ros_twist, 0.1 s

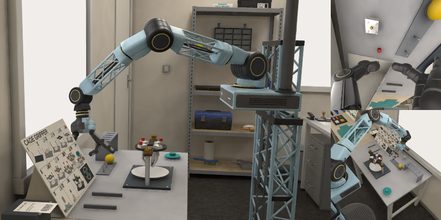R 826 161 84, -12 23 -97, -98 -18 7, 29, tips 0 -27 158, 30 125 157, 0 25 160, -30 122 159. Base. Camera 515 1873 574, -3 -99 -15, -100 2 3

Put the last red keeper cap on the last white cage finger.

twist: {linear: {x: 0.037, y: 0.040, z: -0.093}, angular: {x: 0.00, y: 0.00, z: 0.00}}
gripper: {position: 0.029}
thumb: {thumb_x: 0.000, thumb_y: 0.000, thumb_z: 0.000}
index: {index_x: 0.000, index_y: 0.000, index_z: 0.000}
middle: {middle_x: 0.000, middle_y: 0.000, middle_z: 0.000}
ring: {ring_x: 0.000, ring_y: 0.000, ring_z: 0.000}
cmd_vel: {linear: {x: 0.000, y: 0.000}, angular: {z: 0.00}}
